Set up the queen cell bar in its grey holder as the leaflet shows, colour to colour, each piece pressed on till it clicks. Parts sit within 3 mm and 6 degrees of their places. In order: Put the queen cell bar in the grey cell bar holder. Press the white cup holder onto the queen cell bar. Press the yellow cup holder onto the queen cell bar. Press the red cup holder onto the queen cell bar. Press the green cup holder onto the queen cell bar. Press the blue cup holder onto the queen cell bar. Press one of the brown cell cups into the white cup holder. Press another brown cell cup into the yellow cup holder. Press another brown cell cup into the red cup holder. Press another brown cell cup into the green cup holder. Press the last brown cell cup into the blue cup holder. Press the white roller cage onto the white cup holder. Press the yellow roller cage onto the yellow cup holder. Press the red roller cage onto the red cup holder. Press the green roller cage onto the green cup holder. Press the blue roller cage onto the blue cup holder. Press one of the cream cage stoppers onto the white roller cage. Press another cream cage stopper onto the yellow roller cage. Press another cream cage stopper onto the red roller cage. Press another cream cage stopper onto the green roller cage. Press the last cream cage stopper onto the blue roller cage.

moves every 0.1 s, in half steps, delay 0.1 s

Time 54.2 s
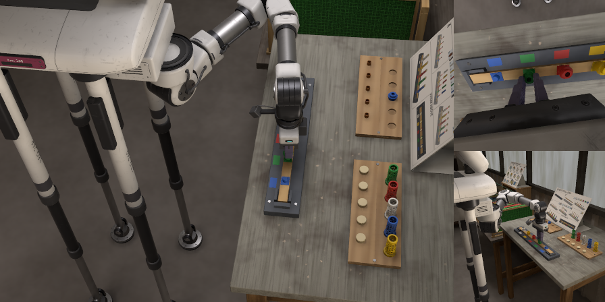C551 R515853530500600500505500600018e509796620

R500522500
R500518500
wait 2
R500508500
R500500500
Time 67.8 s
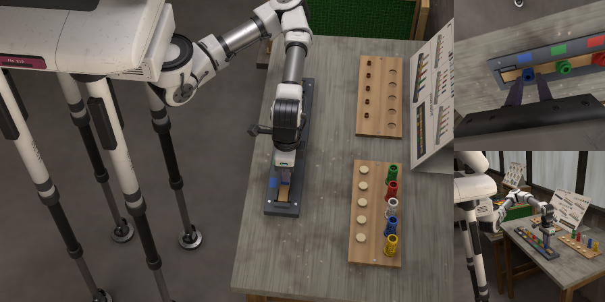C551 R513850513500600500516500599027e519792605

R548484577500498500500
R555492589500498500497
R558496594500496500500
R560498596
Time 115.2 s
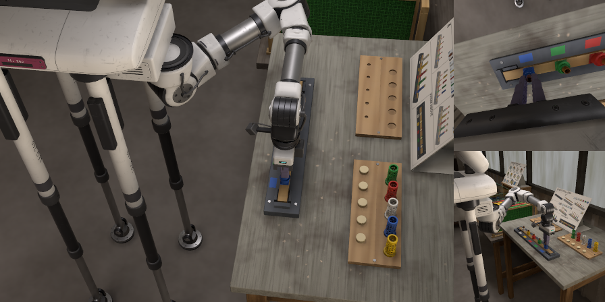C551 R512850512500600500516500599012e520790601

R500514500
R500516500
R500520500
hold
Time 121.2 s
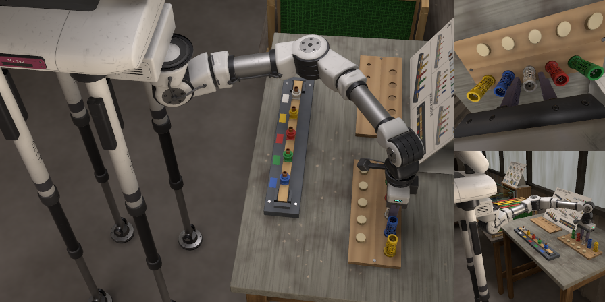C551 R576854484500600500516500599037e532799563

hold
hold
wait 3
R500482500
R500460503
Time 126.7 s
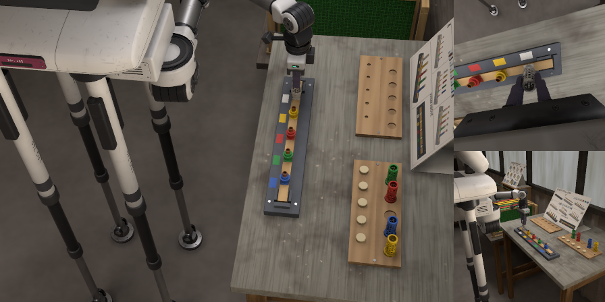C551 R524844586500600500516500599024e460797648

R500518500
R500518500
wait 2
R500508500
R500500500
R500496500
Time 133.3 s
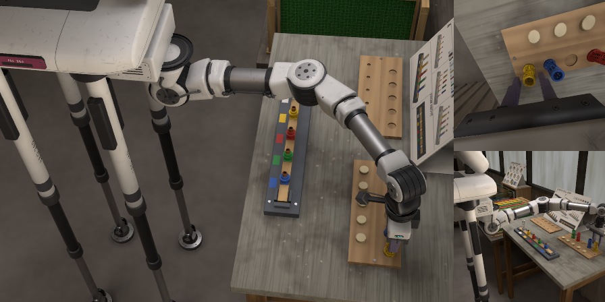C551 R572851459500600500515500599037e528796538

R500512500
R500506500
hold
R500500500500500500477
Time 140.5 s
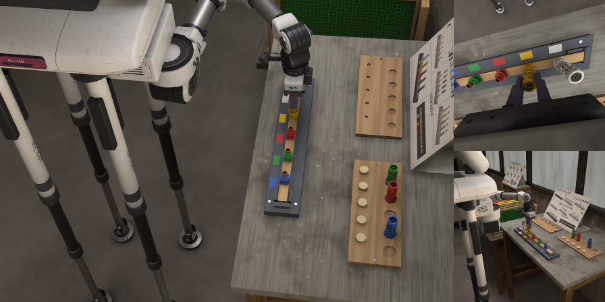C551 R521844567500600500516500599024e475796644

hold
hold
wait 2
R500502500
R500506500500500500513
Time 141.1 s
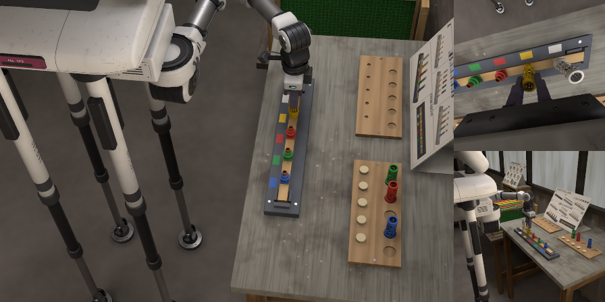C551 R521844567500600500516500599024e475796644

hold
hold
hold
hold
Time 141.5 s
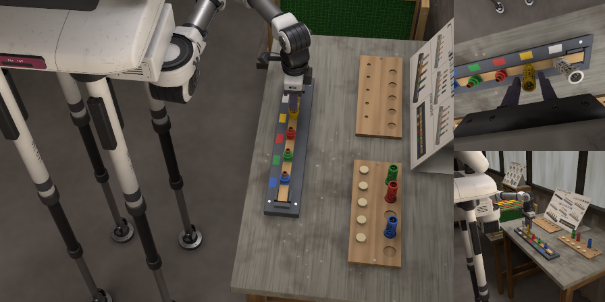C551 R521845567501600500516500599037e475796644

hold
R500484500
R500466500
R502452499
R507448492
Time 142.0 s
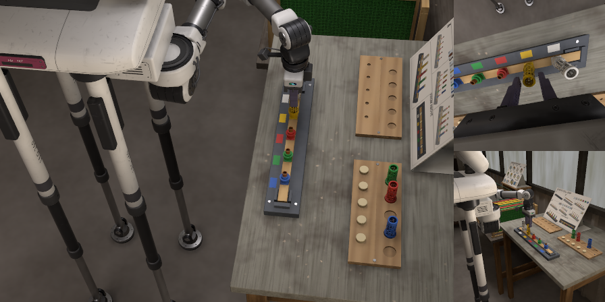C551 R521838567501600500515500599037e475794643

R523458472
R542472450
R559486429
R568492419
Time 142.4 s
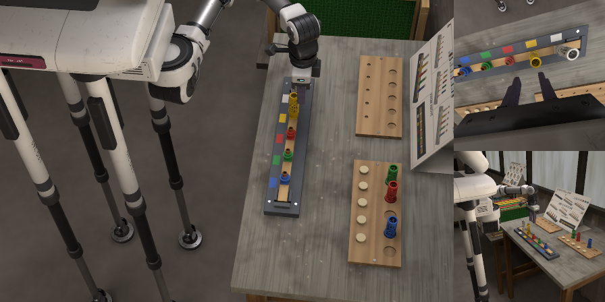C551 R527832560500600500516500599037e482789639

R572496413500500500500e590474427
R573498412
R573500412
R572500413
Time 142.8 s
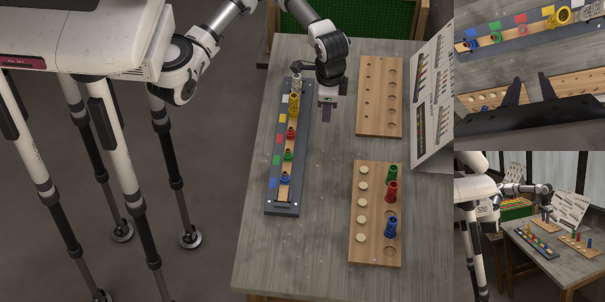C551 R542831541500600500516500599037e501784624

R572500413
R573502412
R573504412
R575506414
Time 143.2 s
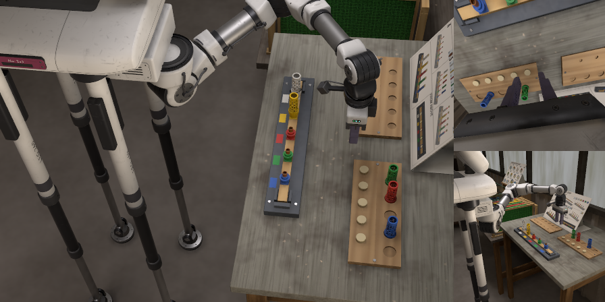C551 R559831520500600500516500599037e519784600

R573512415
R570520417
R563536425
R555548437
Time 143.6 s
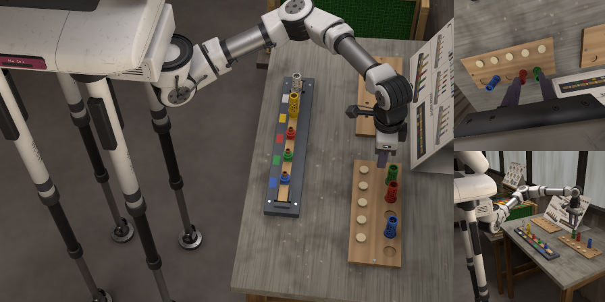C551 R572834505499600500516500599037e525786584

R535550460
R516540482
R506526498
R502512499
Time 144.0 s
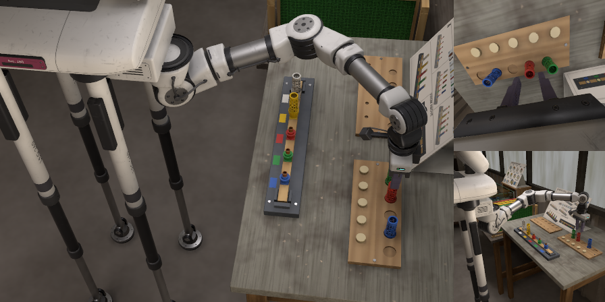C551 R578843497500600500516500599037e529791573

hold
hold
hold
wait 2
R501512502
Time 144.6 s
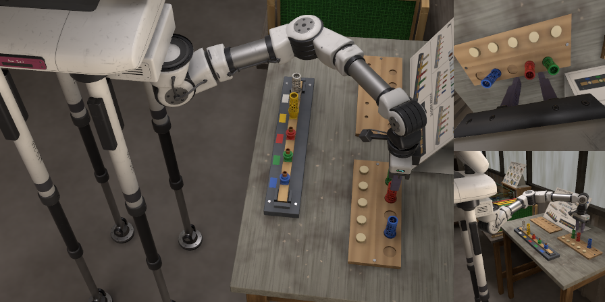C551 R578843497500600500516500599037e529792573

R501524502
R501534502
R501536502
R500532500
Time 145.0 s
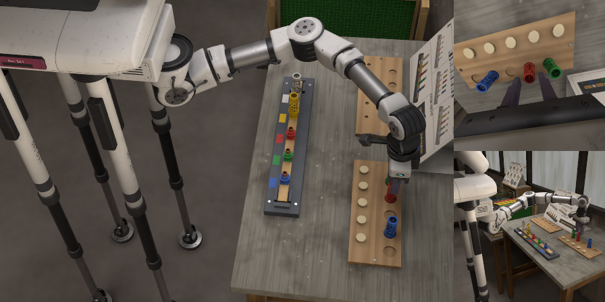C551 R578850497500600500516500599037e530795574

R500528500
R500520500
R500512500
R500504500
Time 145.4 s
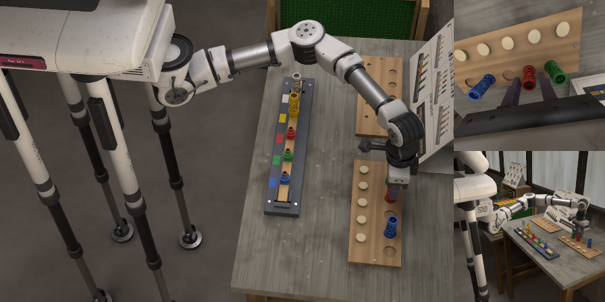C551 R578854497500600500516500599037e530797574

hold
R500500500500500500477
hold
hold
hold
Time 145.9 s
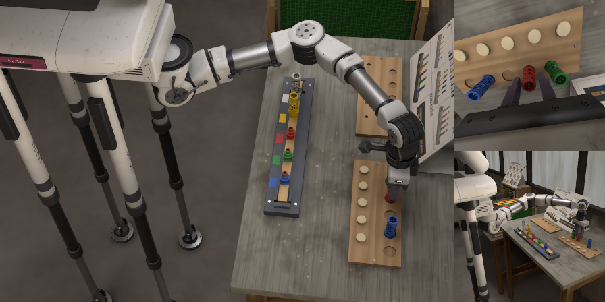C551 R578854497500600500516500599029e530797574

hold
hold
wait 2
R500484500
R498464501
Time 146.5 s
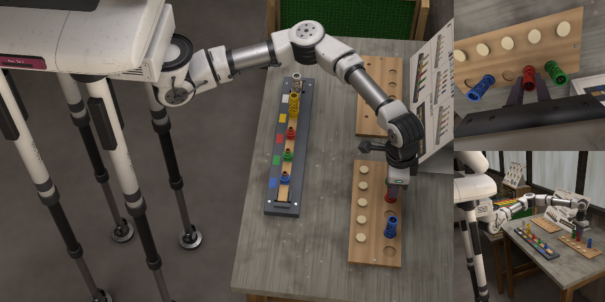C551 R578854497500600500516500599024e530797574

R494436505
R485418514
R468412527
R454418541
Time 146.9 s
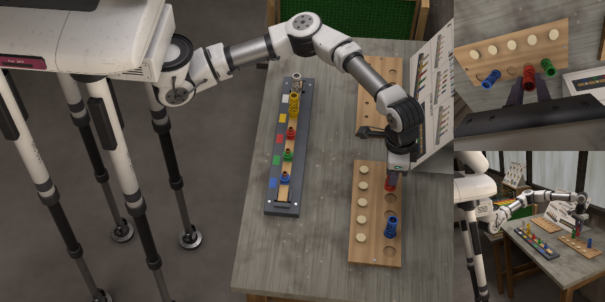C551 R576840499501600500516500599024e529791575

R436436555501500502500
R425454564
R419474569e458472586
R416488571
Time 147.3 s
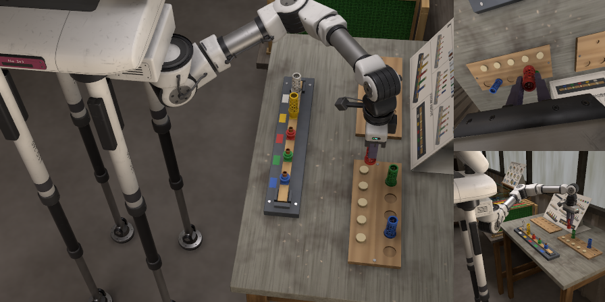C551 R562828511501600500516500599024e523783589

R414496572
R416500574
R416500574
R414502572
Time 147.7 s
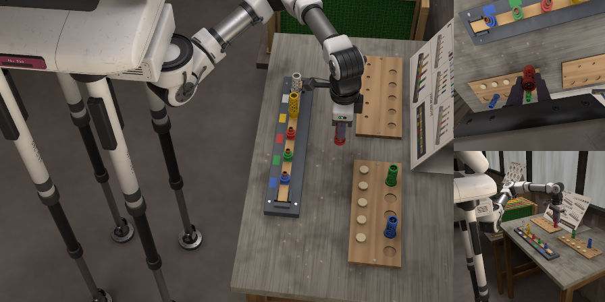C551 R545827527501600500516500599024e513780607

R414508572
R417514570
R424526565
R433536557
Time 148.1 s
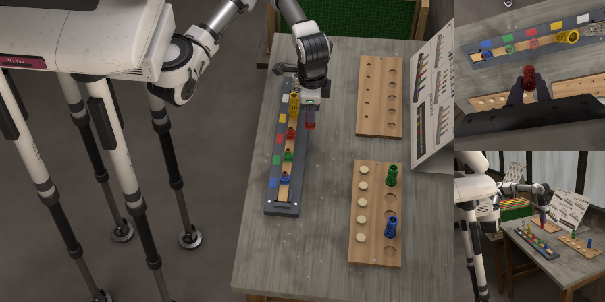C551 R526830543501600500516499599024e496783627

R456540537
R478534517e479516522
R492522503e493508511
R498510501e497502505
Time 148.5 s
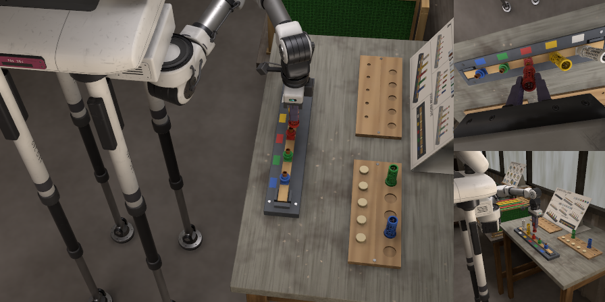C551 R520836548500600501516499599024e491787633

hold
hold
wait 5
R494504499
R490506500
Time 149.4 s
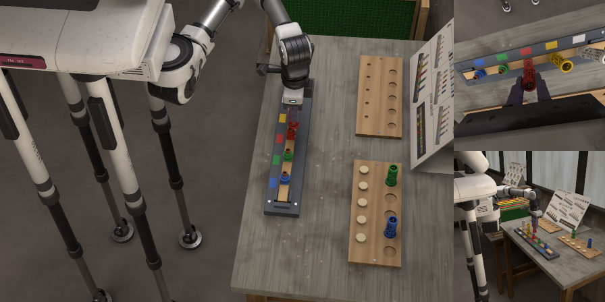C551 R519837548500600501516500599024e490787633

R491510502
R496512501
R497514500
R499514498
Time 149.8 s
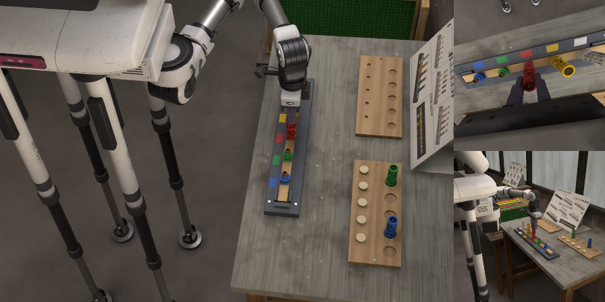C551 R518839549500600501516499599024e490788634

R499514498
R500514500
R500512500
R500510500
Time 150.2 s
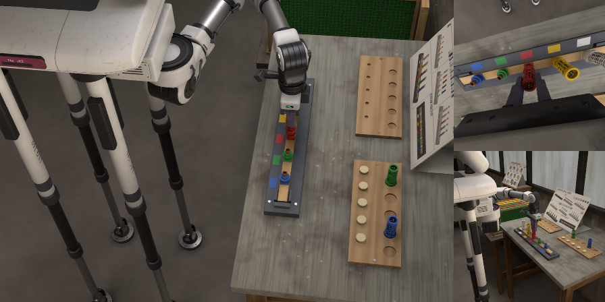C551 R518842548500600501516499599024e490789634

R500510500
R500510500
R500512500
R500512500
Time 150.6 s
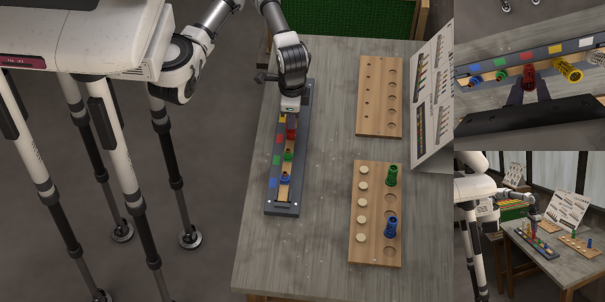C551 R518844548500600501516499599024e491790634

R500516500
R500520500
hold
hold
R500508500
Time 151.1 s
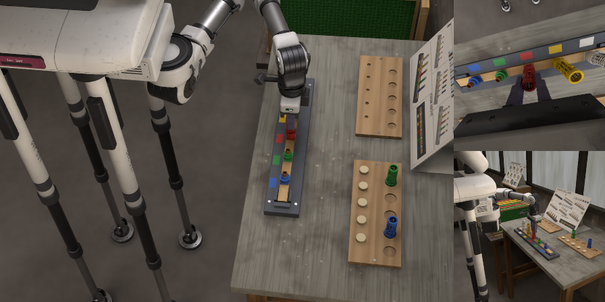C551 R518844548500600501515499599024e491791634

R500500500
R500496500
R500494500
hold
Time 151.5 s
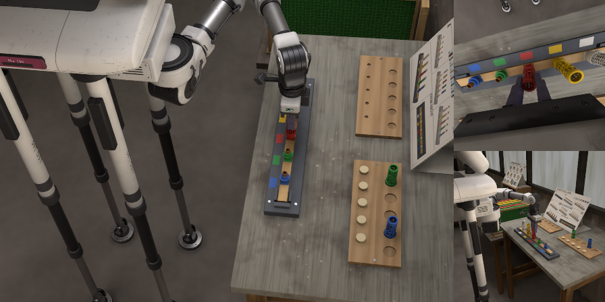C551 R518844548500600501516499599024e491791634

hold
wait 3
R500502500
R500506500500500500513
hold
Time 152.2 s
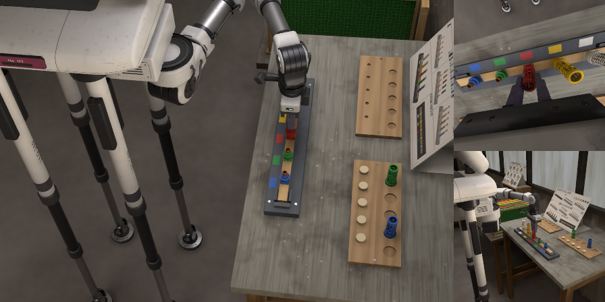C551 R518844548500600501516499599024e491790634

R500502500
hold
hold
hold
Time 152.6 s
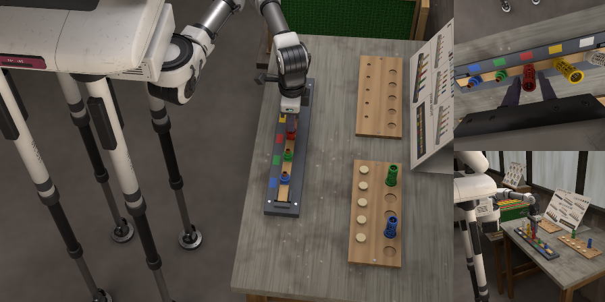C551 R518845548500600501516499599037e491791634

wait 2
R500484500
R500468500
R502456499
R509452495
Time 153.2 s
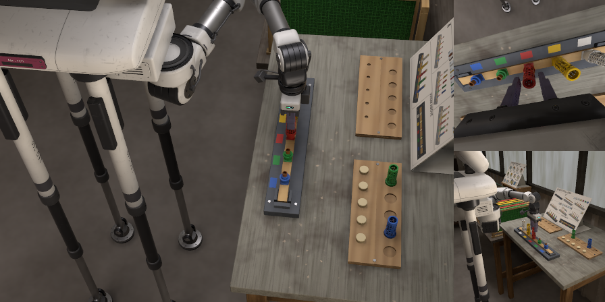C551 R518840548500600501516499599037e490788634

R529460482
R552474469
R572486456e554482452
R585492449e560484443
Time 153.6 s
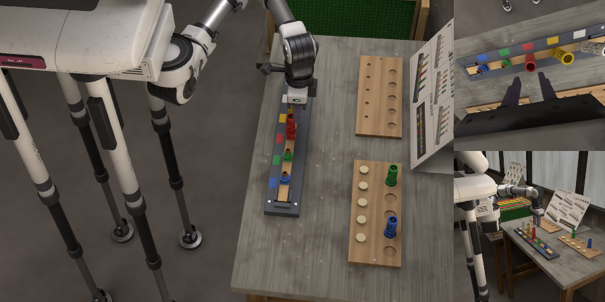C551 R524833545500600500516500599037e495785629

R592496446
R594498444
R592500446
R592502446
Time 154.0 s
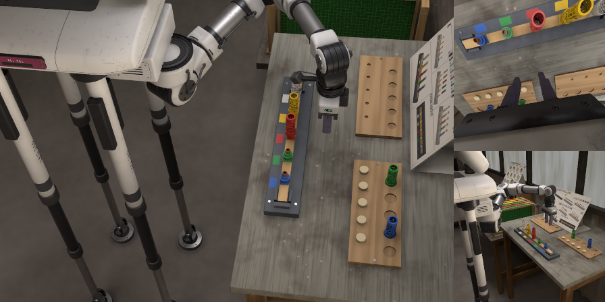C551 R542832534499600500516500599037e508783616

R592504446
R594506444
R592512446
R589520445
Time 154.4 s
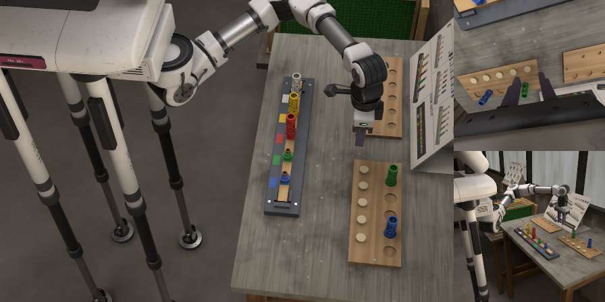C551 R561832522499600500516500599037e519785600

R580534453
R566546461
R541546475
R520538490
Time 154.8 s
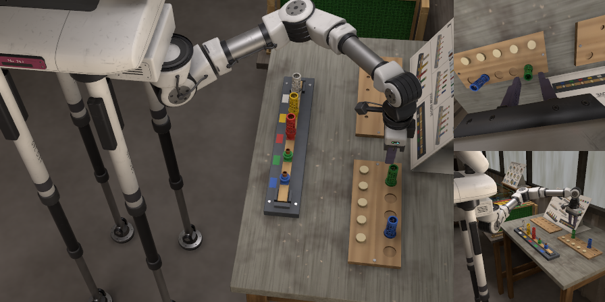C551 R578838512499600500516500599037e526789585

R506522498
hold
R500504500
hold
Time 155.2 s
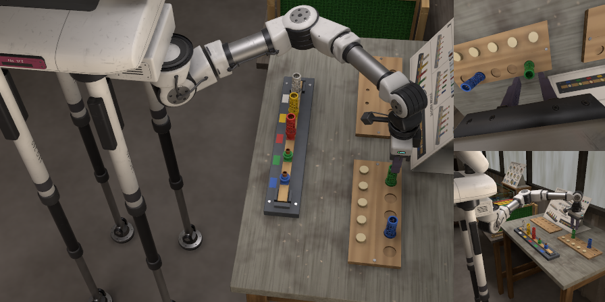C551 R580843510500600500516500599037e528792583

hold
hold
hold
R500512500
R500524500
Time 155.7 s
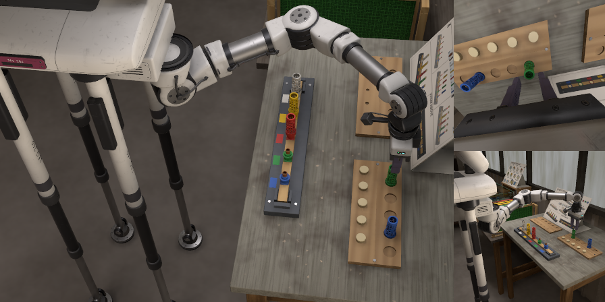C551 R580844510500600500516500599037e528793583

R500532500
R500534500
R500534500
R500530500
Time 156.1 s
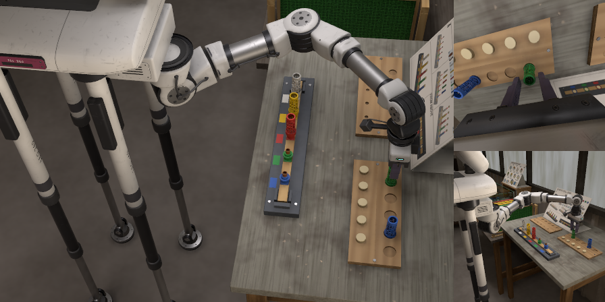C551 R580850510500600500516500599037e528795584

R500520500
R500510500
R500504500
hold
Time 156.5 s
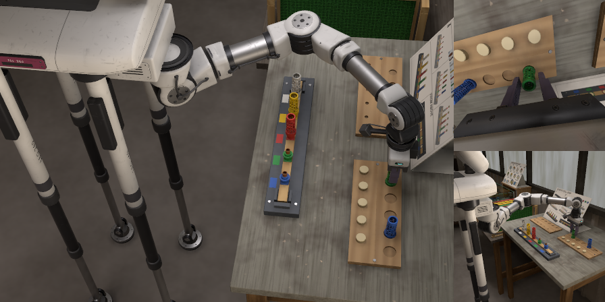C551 R580854510500600500515500599037e528798584

R500500500500500500477
hold
hold
hold
hold
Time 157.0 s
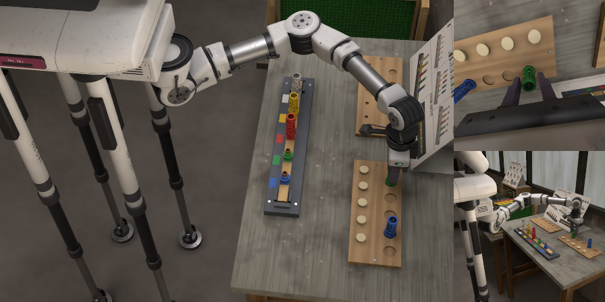C551 R580854510500600500515500599029e528798584

hold
hold
hold
R499484498
R496462501
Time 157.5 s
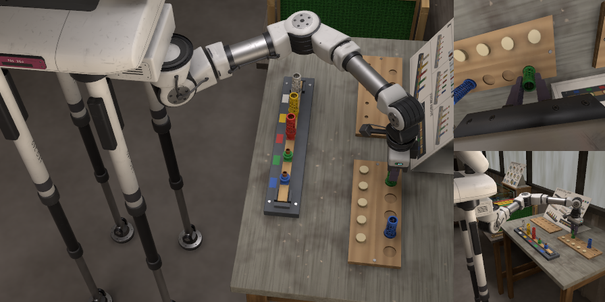C551 R580854510500600500515500599024e528798584

R481436505
R463422511
R436428519
R414444527
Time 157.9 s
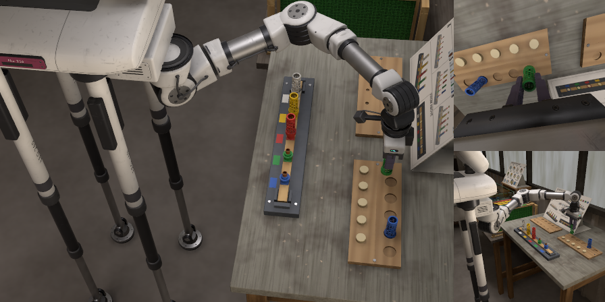C551 R575841512501600500515500599024e526791586

R398464532
R392480531
R391492532e459480565
R389498534
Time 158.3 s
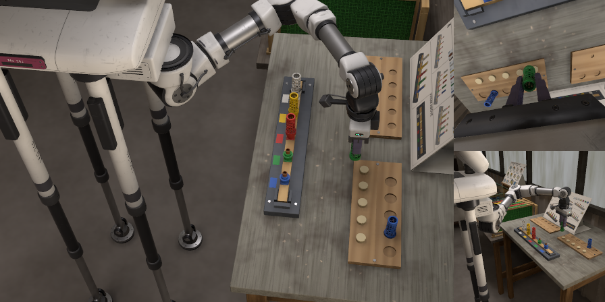C551 R554834518501600500516500599024e519785599

R389500534
R388502532
R392506531
R403508528
